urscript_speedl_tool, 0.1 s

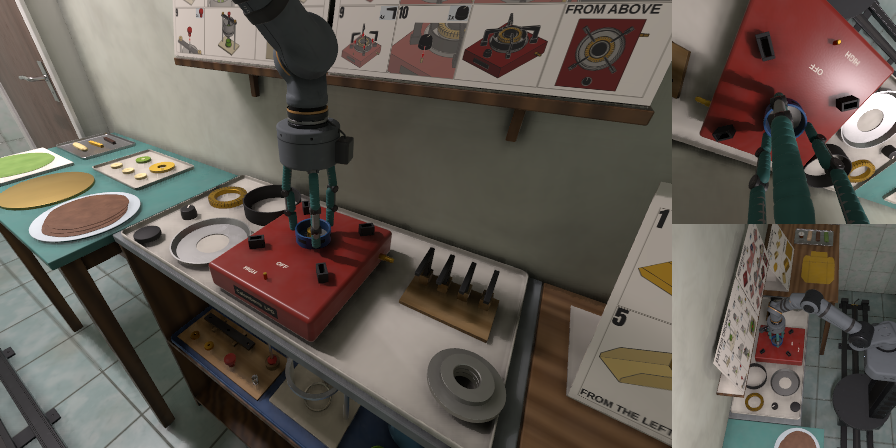R -43 338 491, 0 100 0, -76 0 -65, 67. Base. Camera 434, 0 56 83, 100 0 0

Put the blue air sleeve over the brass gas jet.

speedl(in_tool([0.000, 0.001, 0.004, 0.00, 0.00, 0.00]), a=5)
rq_move(141)
set_base([0.000, 0.000, 0.00])
